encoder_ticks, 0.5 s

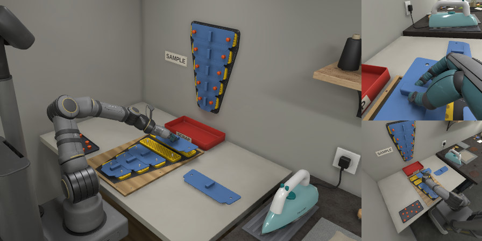R joints -81 42 -70 107 -27 37 155, 554 52 85, 75 -5 -65, -6 -100 0, 5, tips 13 27 104, 13 51 106, 5 37 53. Torso joints 483. Base. Camera -379 -830 809, 66 60 -44, 69 -73 4
1125,2524,1246,3270,1740,2470,3807,5,13,27,104,13,51,106,5,37,53,483,0,0,2048

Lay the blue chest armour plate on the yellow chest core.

978,2596,1218,3312,1830,2494,3831,0,14,37,101,15,41,102,5,38,53,483,0,0,2048
